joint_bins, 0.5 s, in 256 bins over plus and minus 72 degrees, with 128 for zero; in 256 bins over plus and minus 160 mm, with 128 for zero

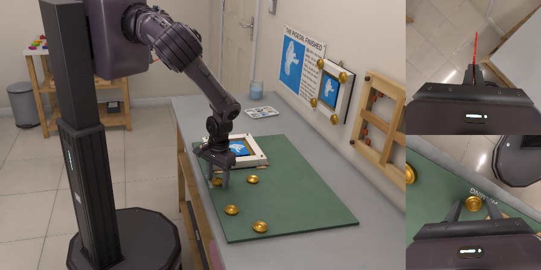R joints 78 116 -130 121 -41 -19 -101, 147 -449 26, 0 0 -100, -9 100 0, 58. L joints -30 98 16 126 -58 -21 135, 439 362 197, 41 8 -91, 18 -98 0, 3. Torso joints 762. Base. Camera -546 -1147 725, 59 66 -47, 75 -66 1

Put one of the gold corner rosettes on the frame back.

128 128 128 128 128 128 129 70 128 128 128 128 128 128 128 0 128 128 128 128
